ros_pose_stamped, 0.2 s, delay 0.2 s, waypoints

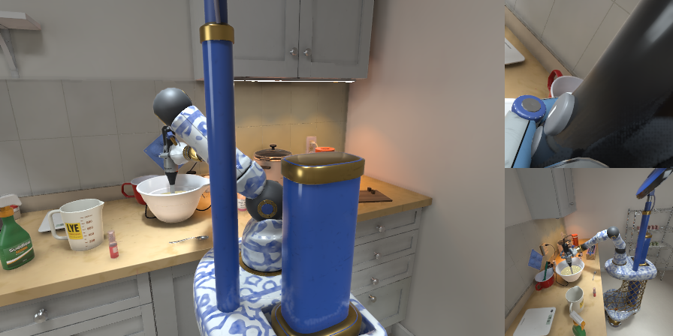R 637 199 266, 82 55 -14, 56 -83 0, 4, tips 0 -3 142, 12 12 142, -6 7 137. Base. Camera -542 294 497, 89 -38 -25, -39 -92 -1
pose: {position: {x: 0.6367, y: 0.1992, z: 0.2657}, orientation: {x: -0.721, y: -0.220, z: -0.629, w: 0.190}}
gripper: {position: 0.0038}
thumb: {thumb_x: 0.0000, thumb_y: -0.0035, thumb_z: 0.1422}
index: {index_x: 0.0122, index_y: 0.0124, index_z: 0.1417}
middle: {middle_x: -0.0056, middle_y: 0.0067, middle_z: 0.1371}
base: {forward: 0.0000, left: 0.0000, turn_left: 0.000}

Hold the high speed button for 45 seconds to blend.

pose: {position: {x: 0.6369, y: 0.2005, z: 0.2662}, orientation: {x: -0.720, y: -0.220, z: -0.630, w: 0.190}}
gripper: {position: 0.0000}
thumb: {thumb_x: 0.0000, thumb_y: 0.0093, thumb_z: 0.1362}
index: {index_x: 0.0074, index_y: 0.0044, index_z: 0.1386}
middle: {middle_x: 0.0019, middle_y: -0.0028, middle_z: 0.1298}
base: {forward: 0.0000, left: 0.0001, turn_left: 0.000}
